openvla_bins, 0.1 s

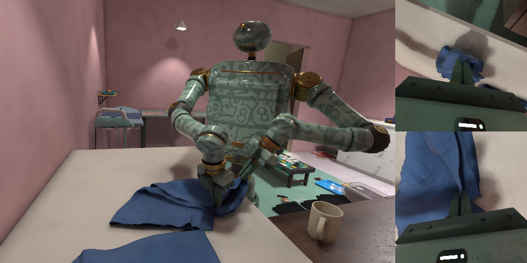R 60 221 642, 9 93 36, 66 22 -72, 3. L 158 150 703, -57 79 24, 30 47 -83, 3. Base. Camera 1227, 7 -97 -22

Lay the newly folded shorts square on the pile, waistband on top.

128 128 128 128 128 128 0 128 128 128 128 128 128 14 128 128 128
